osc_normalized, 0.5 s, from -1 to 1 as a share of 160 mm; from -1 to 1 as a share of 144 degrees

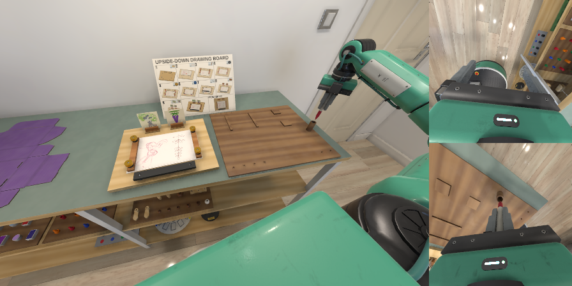R 449 -694 145, -2 2 -100, -85 -52 0, 11. L 200 601 45, 0 -1 -100, 98 -19 0, 110. Base. Head -23 46. Camera 126 -32 485, 64 -27 -72, -39 -92 0

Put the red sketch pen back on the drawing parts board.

[0.000, 0.013, -0.120, 0.003, -0.001, -0.004, 1.00, 0.000, 0.000, 0.000, 0.000, 0.000, 0.000, -1.00, 0.000, 0.000, 0.000, 0.000, 0.000]
